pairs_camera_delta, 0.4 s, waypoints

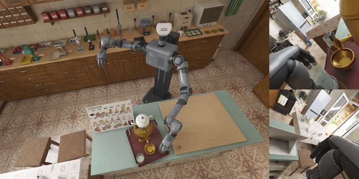R -299 -247 1196, 0 72 69, -44 62 -65, 28, tips 17 25 123, 26 69 125, 6 69 124, -13 40 67. L 240 463 1015, -2 73 68, 60 -54 59, 55, tips 17 -10 124, 27 -81 124, 6 -82 124, -13 -42 57. Base. Camera 1238, -8 -60 -80

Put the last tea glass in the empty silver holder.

R: position x=+0 y=+1 z=+0 grip=-1 thumb thumb_x=+0 thumb_y=+0 thumb_z=+0 index index_x=+0 index_y=-1 index_z=+0 middle middle_x=+0 middle_y=+0 middle_z=+0 ring ring_x=+0 ring_y=+0 ring_z=-1 | L: position x=+3 y=+20 z=+27 rotation rx=-0.1 ry=-0.4 rz=+0.3 grip=-15 thumb thumb_x=+1 thumb_y=-12 thumb_z=-1 index index_x=+0 index_y=+6 index_z=+0 middle middle_x=+0 middle_y=+7 middle_z=-1 ring ring_x=+0 ring_y=-1 ring_z=-1 | base forward=+0 left=+0 turn_left=+0.0
